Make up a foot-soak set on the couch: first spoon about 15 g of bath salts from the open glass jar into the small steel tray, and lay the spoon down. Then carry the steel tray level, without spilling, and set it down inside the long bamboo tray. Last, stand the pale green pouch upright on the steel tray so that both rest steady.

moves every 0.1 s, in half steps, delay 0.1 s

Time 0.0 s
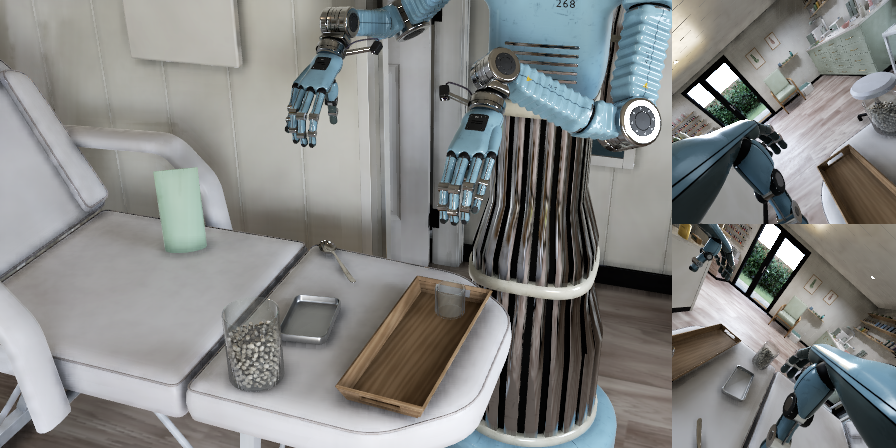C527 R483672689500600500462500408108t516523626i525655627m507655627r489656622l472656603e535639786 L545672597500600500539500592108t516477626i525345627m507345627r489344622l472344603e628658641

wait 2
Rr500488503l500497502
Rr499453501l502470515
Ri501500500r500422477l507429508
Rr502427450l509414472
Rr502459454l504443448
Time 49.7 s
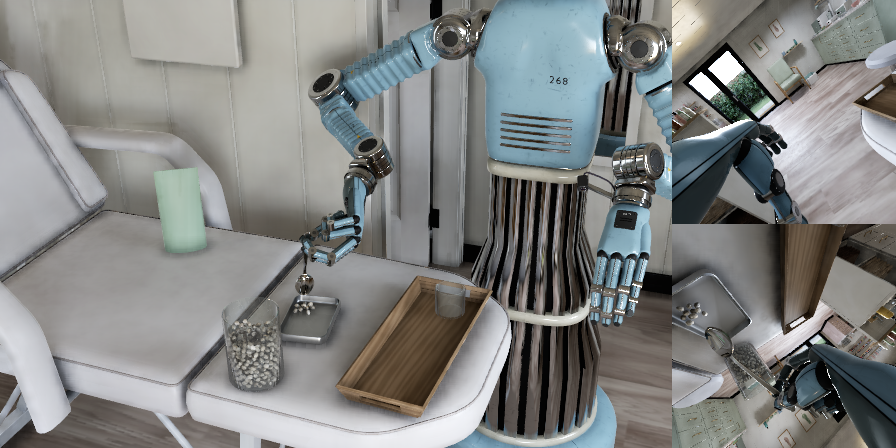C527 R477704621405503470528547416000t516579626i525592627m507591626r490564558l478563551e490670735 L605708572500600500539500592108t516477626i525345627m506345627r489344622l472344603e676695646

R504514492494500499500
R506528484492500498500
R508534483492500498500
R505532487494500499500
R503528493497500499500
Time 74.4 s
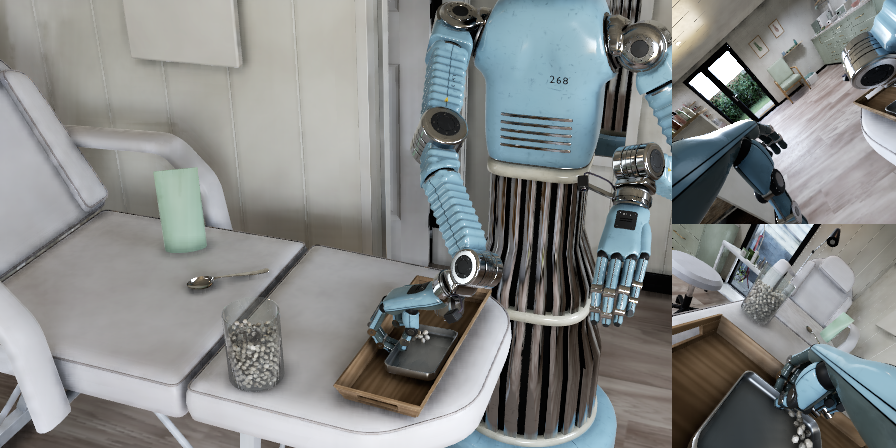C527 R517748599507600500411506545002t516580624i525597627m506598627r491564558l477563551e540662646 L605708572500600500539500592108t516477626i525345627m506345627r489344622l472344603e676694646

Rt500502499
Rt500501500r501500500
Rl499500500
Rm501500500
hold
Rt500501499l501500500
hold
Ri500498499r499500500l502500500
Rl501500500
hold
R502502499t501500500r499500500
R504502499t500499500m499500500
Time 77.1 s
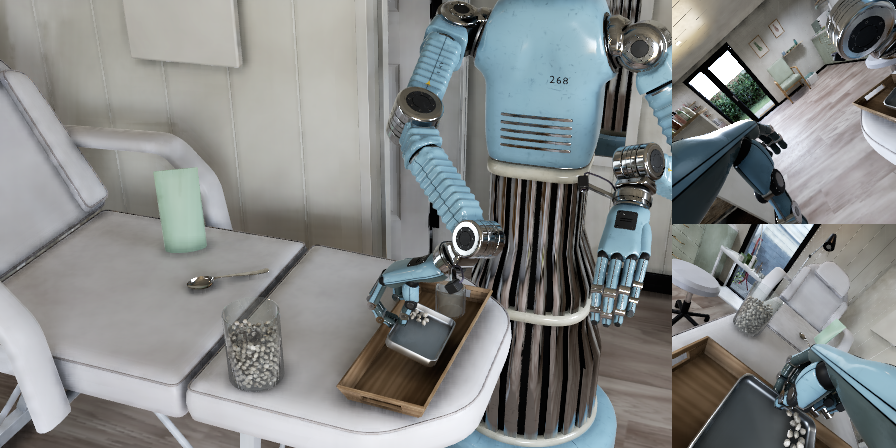C527 R517733599507600499411506545002t516579625i525597627m507599628r491564558l478563551e529652645 L605708572500600500539500592108t516477626i525345627m506345627r489344622l472344603e676694646

Rt500502498
Rt500502499
hold
Ri500499500
Rm500497499
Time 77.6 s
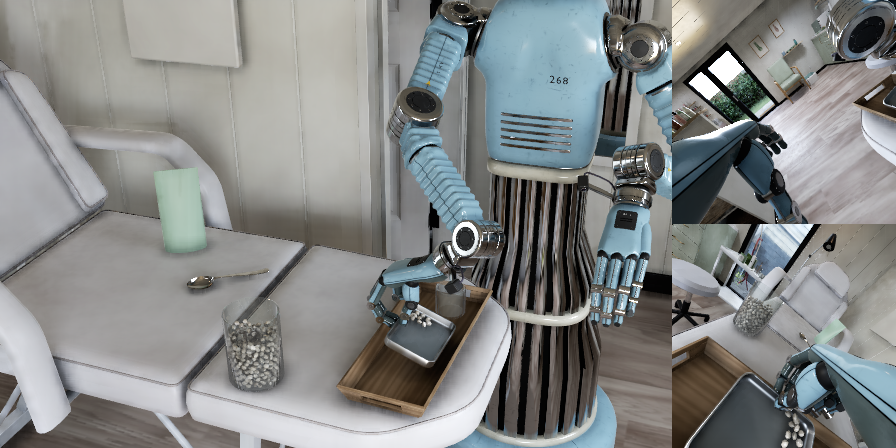C527 R517733599507600500411506545003t516578625i525597626m506599627r490564558l478563551e529652645 L605708572500600500539500592108t516477626i525345627m506345627r489344622l472344603e676694646

hold
Rr501500500
hold
Rl499500500
Rt500502499m501498499
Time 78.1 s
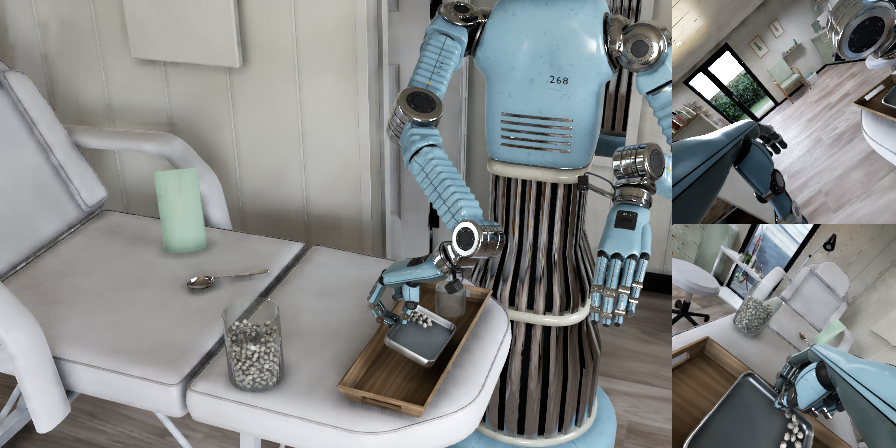C527 R517733599507600500411506545003t516578625i526597626m507598627r491564558l478563551e529652645 L605708572500600500539500592108t516477626i525345627m506345627r489344622l472344603e676694646

hold
Ri500499501m500498500l501500500
Rr499500500l502500500
hold
hold
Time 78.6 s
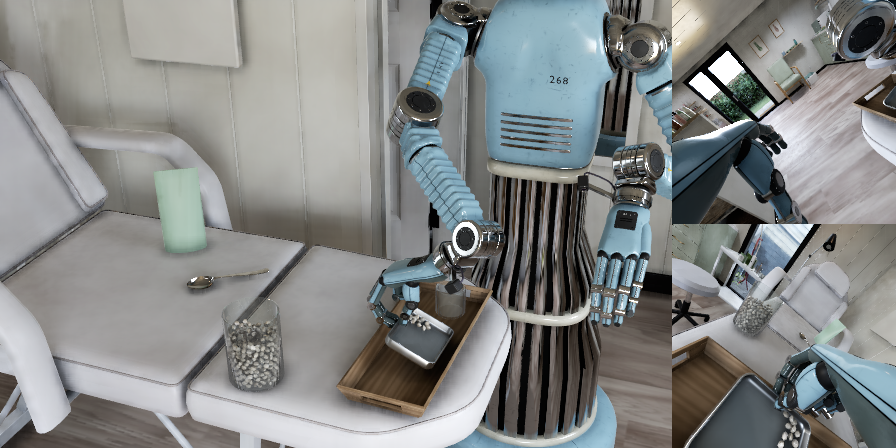C527 R517733599507600499411506545002t516579624i526597627m507597627r491564558l478562551e529652645 L605708572500600500539500592108t516477626i525345627m507345627r489344622l472344603e676694646

Rt500498501i500508500m500508500r499501504l501500502
Rt500495502m500509500r500499505l502497505
Rt500494502i500507500r500499510l502497506
Rl501499506
Rr500500506l500501504
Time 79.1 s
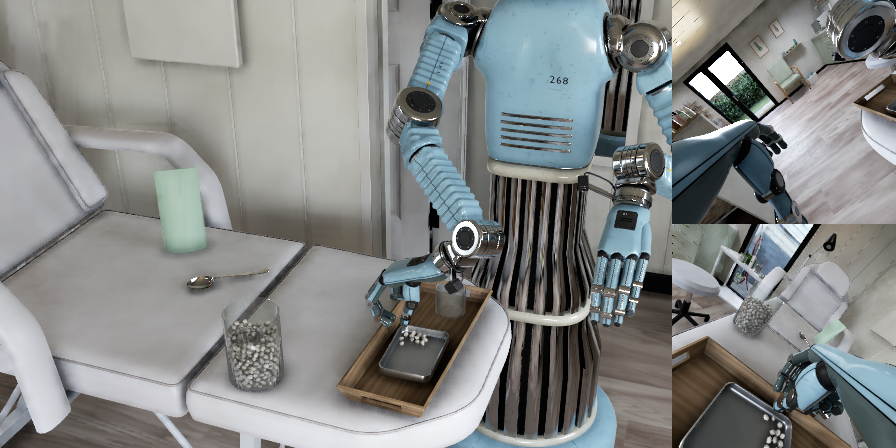C527 R517733599507600499411506545013t516575626i526605628m507605627r491562566l479560557e529652645 L605708572500600500539500592108t516477626i525345627m507345627r489344622l472344603e676694646

R487490513498504501500t500495502i500509500m500509500l500501504
R459468543497510502500t500489502i500510500m500510500r500500503l501500502
R432448566495514503500t500485501l501500502e398446536
R421442576495518503500t501495500e400432545
R421444579497520502500e415424546
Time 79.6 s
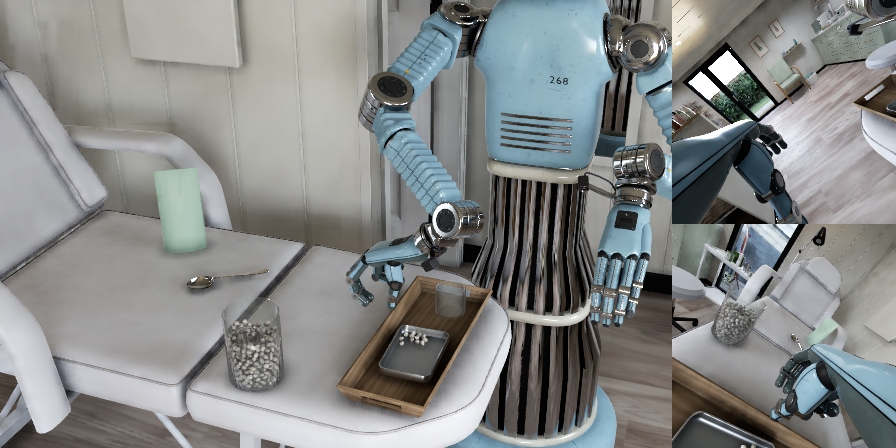C527 R507725609504600495415506552036t516562628i526615628m507615627r491562572l479560562e516645650 L605708572500600500539500592108t516477626i525345627m507345627r489344622l472344603e676695646

R422444580498520504500t501502498e425428554
R422446580498518504500t500502498
R420452581498518504500
R419454580499520506500
R419456580499520506500
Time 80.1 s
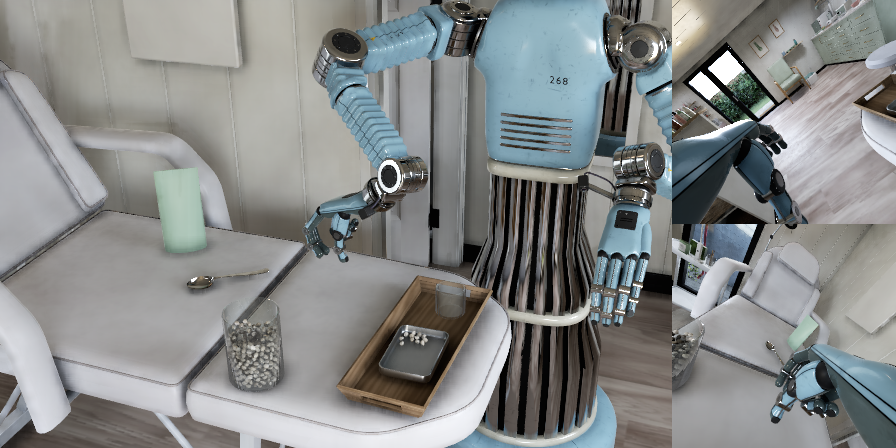C527 R485711630499600491424506565035t516563627i526615627m507615627r491563572l479560562e494628666 L605708572500600500539500592108t516477626i525345627m506345627r489344622l472344603e676695646

R418460583499520506500
R417462584499520506500
R417466584497520507500
R418468583497520507500
R418472583497520507500
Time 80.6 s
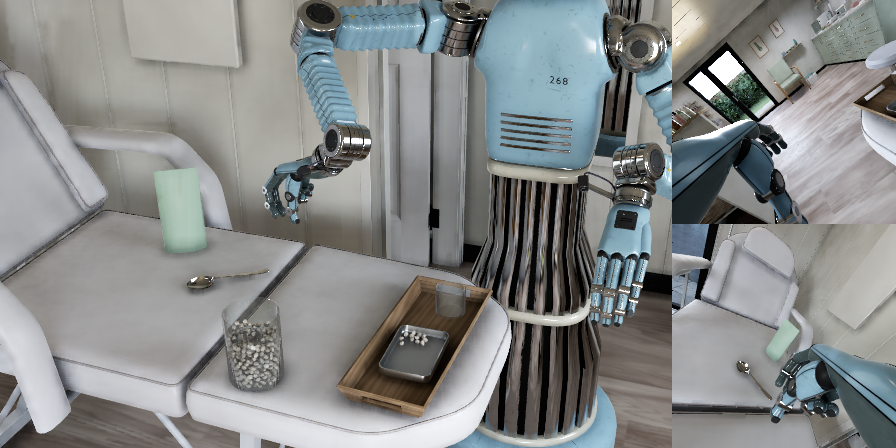C527 R462701653492599489438504578035t516563627i526615627m507615627r491563572l479560562e483619689 L605708572500600500539500592108t516477626i525345627m507345627r489344622l472344603e676695646

R417474584497520507500
R417478584498520508500
R417480584500520507500
R417484584500520507500
R415488585498520508500e499490542
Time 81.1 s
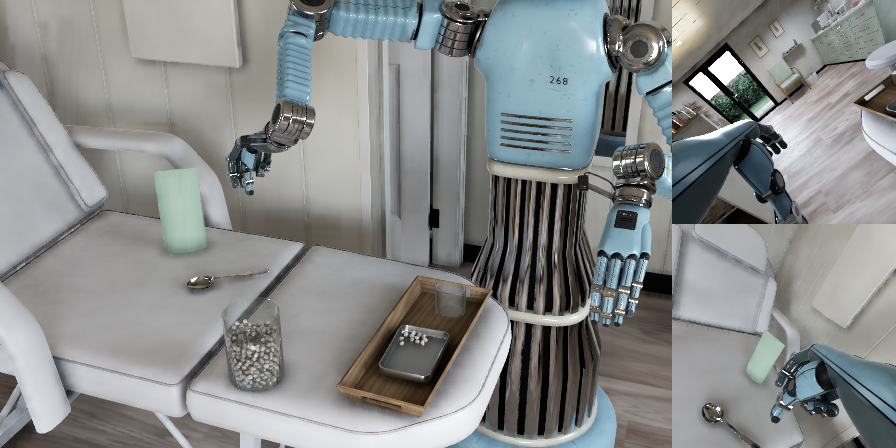C527 R439695676485598489453503588035t516563627i526615627m507615627r491563572l479560562e479615708 L605708572500600500539500592108t516477626i525345627m506345627r489344622l472344603e676695646

R414492583498518508500e500494536
R416494582498518508500e499506534
R415498585500520510500e499512523
R415502585500520510500e498512508
R416504582500520510500
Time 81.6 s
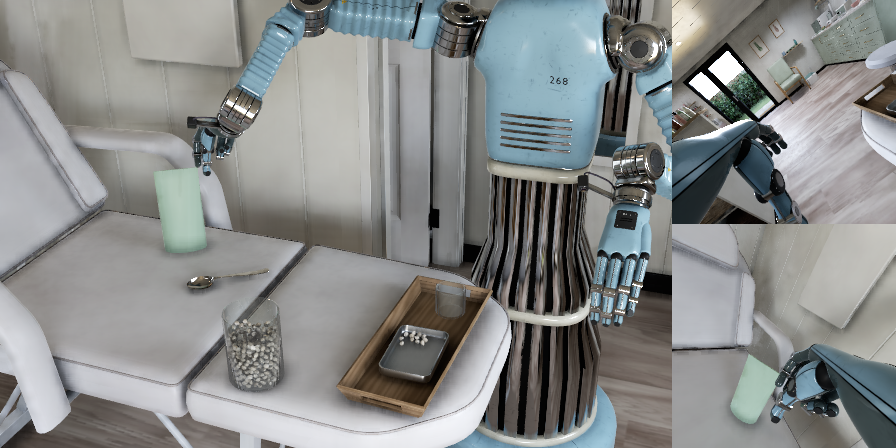C527 R416693699476597491470501596035t516563627i526615627m507615627r491563572l479560562e479615718 L605708572500600500539500592108t516477626i525345627m506345627r489344622l472344603e676695646

R416508582500520510500
R429508570500516507500
R462504536
hold
R502500496
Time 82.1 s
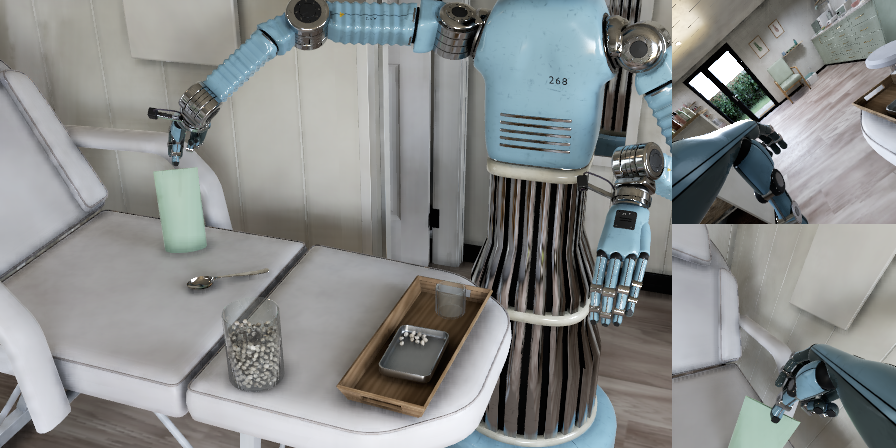C527 R399695716471595495483500599035t516563627i526615627m507615627r491563572l479560562e478621715 L605708572500600500539500592108t516477626i525345627m506345627r489344622l472344603e676695646

hold
hold
hold
R502500499
R502502499
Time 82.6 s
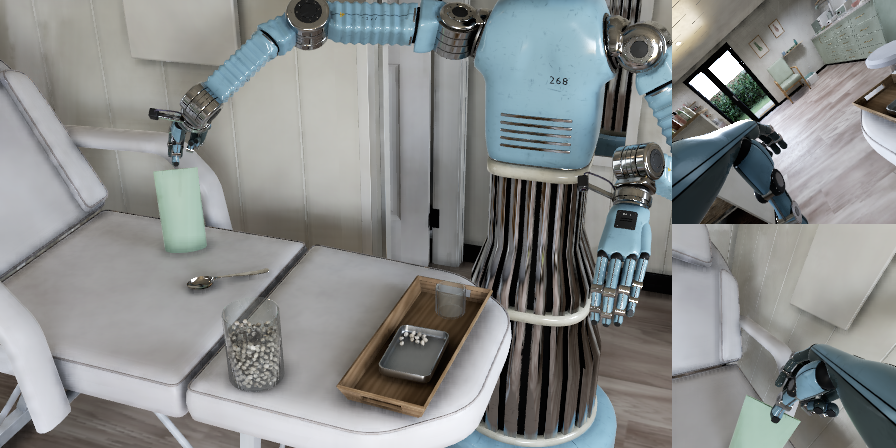C527 R399695715470595495483500599035t516563627i526615627m507615627r491563572l479560562e478622715 L605708572500600500539500592108t516477626i525345627m506345627r489344622l472344603e676695646

hold
hold
hold
R497518495500504500500
R493538493
R493542493501502502500
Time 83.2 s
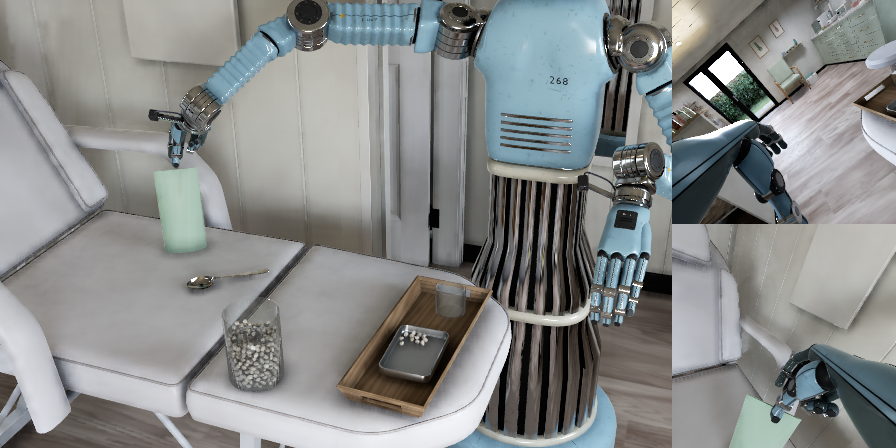C527 R399697715470595495484500599035t516563627i526615627m507615627r491563572l479560562e478623713 L605708572500600500539500592108t516477626i525345627m506345627r489344622l472344603e676695646

R498534497t500504499i500495500m500495500
R500530500
R500526500t500504499i500495500m500495500
R500516500t500504502i500495500m500495500
Rt500505500i500495500m500495500
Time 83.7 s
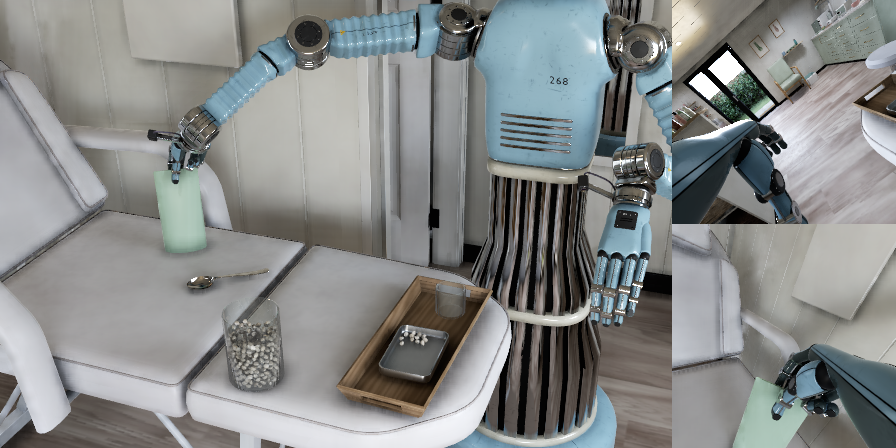C527 R397706714469595496485499599027t516567626i526610628m507610627r491562571l479560562e478631708 L605708572500600500539500592108t516477626i525345627m507345627r489344622l472344603e676695646

Rt500505499i500495500m500495500
Rt500504499i500495500m500495500
Ri500495500m500495500
Rt500501500i500495500m500495500
Ri500494500m500495500
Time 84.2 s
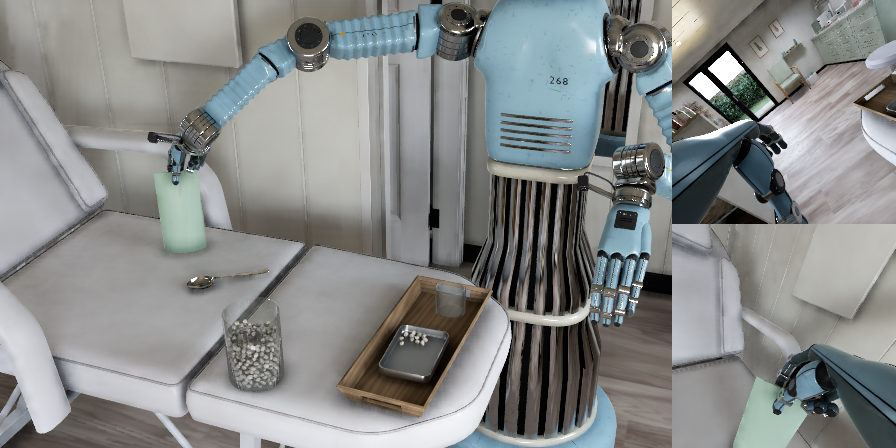C527 R398707714469595496485499599011t516575627i526602628m507602627r491562572l479560562e478632708 L605708572500600500539500592108t516477626i525345627m507345627r489344622l472344603e676695646

Rt500504500i500494500m500501500
Rt500505500i500495500m500502500
hold
Rt500501500m500499500
Rt500508497i499496498m500495499r500500498l501500499
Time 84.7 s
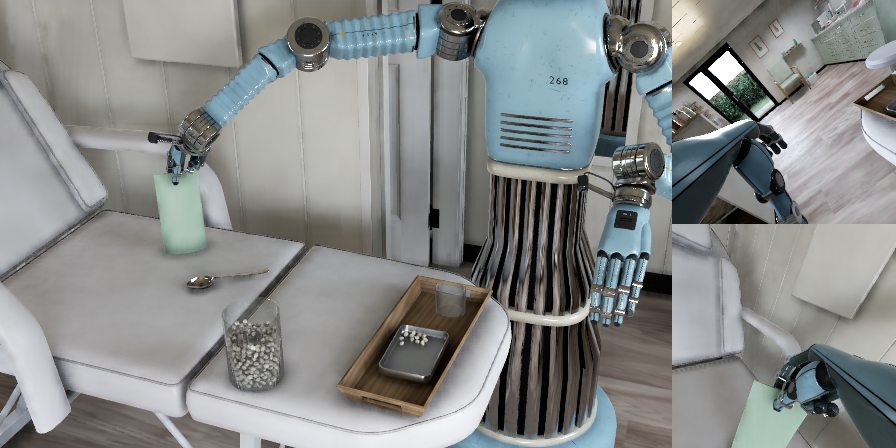C527 R398707714469595496485500599004t516578627i526595628m507601627r491563572l479560562e478632708 L605708572500600500539500592108t516477626i525345627m506345627r489344622l472344603e676695646

Rt501514495i498492497m499492498r500499496l501500496
Rt502518493i497490496m499491497
Rr500500496l501500496
Ri497489496m500492497r500500496l501500497
Rr499500496l501500497
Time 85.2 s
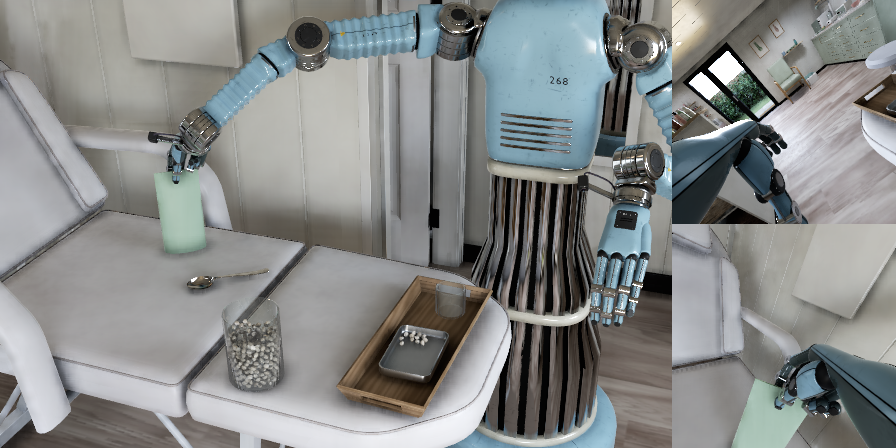C527 R398707714469595496485500599000t516581626i526595627m506598627r491562567l480561558e478632708 L605708572500600500539500592108t516477626i525345627m506345627r489344622l472344603e676695646

Rr499500496l500500497
hold
Ri497490497r500500496l500500497
hold
R499494498r500501497l500501497
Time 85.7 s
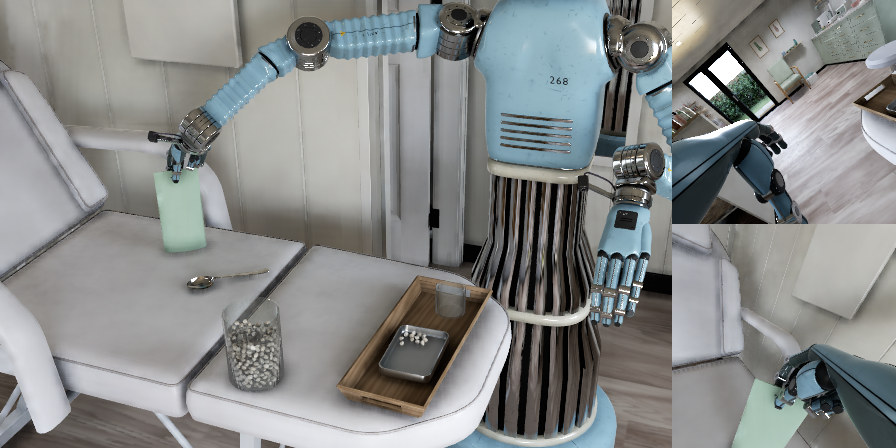C527 R398706714469595496485499599000t516581626i526594627m507596626r491562562l479561554e478631708 L605708572500600500539500592108t516477626i525345627m506345627r489344622l472344603e676695646

R501482497
R500466500498502501500
R501454502r499502499
R501450502
R500454500
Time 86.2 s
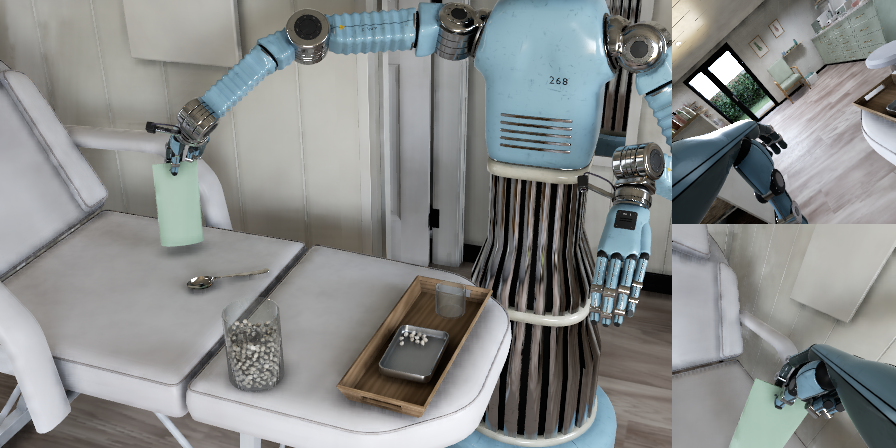C527 R398700714469595495486500599000t516581626i526594627m507597626r491563559l478562551e478627710 L605708572500600500539500592108t516477626i525345627m506345627r489344622l472344603e676695646

R500472500r500502499l501501499
hold
R500498500
hold
hold
